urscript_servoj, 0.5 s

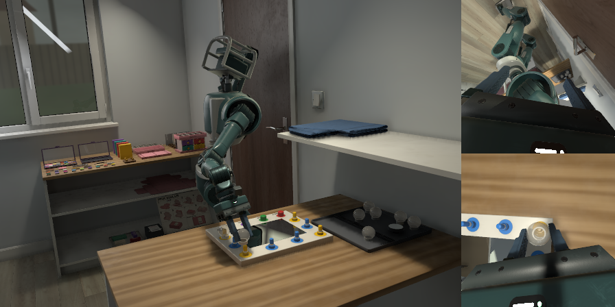R joints -49 38 94 59 -119 71 -31, -74 -824 87, 25 -42 -87, -85 -53 1, 42. L joints 153 -6 76 125 20 105 126, 101 362 418, 14 -57 -81, 84 -37 40, 110. Torso joints 381. Base. Camera -270 -2020 618, 14 97 -21, 99 -15 -6
servoj([-0.8563, 0.6643, 1.6417, 1.0249, -2.0769, 1.2380, -0.5398]) # right
rq_move(157) # right
servoj([2.6687, -0.1053, 1.3267, 2.1867, 0.3430, 1.8265, 2.1927]) # left
rq_move(0) # left
set_torso([0.381])
set_base([0.000, 0.000, 0.0000])

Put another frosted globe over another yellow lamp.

servoj([-0.8069, 0.6947, 1.5848, 0.9152, -2.0770, 1.1577, -0.5919]) # right
rq_move(185) # right
servoj([2.6686, -0.1067, 1.3261, 2.1876, 0.3428, 1.8266, 2.1927]) # left
set_base([0.000, 0.000, -0.0001])
